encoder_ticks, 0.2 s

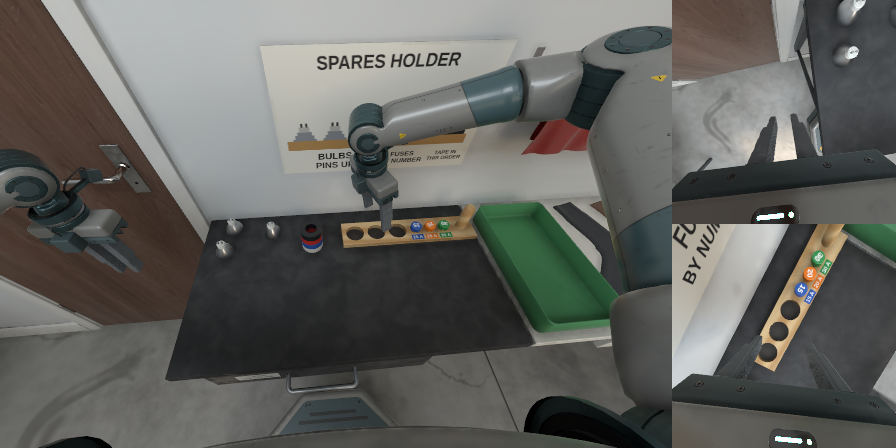R joints 102 26 -112 109 -92 81 -30, 575 -142 924, 8 -20 -98, -93 -36 0, 80. L joints 84 78 -91 120 85 -84 41, 467 446 913, 1 -1 -100, -4 -100 1, 26. Torso joints 704. Base. Head -4 50. Camera 132 -3 1425, 64 -5 -77, -7 -100 0
3204,2345,774,3285,1002,2973,1711,80,3008,2933,1011,3418,3020,1094,2509,26,704,0,0,2048,2003,2616

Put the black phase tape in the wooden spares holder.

3200,2263,786,3255,1005,2989,1723,80,3008,2933,1011,3418,3021,1094,2510,26,704,0,0,2048,2003,2616
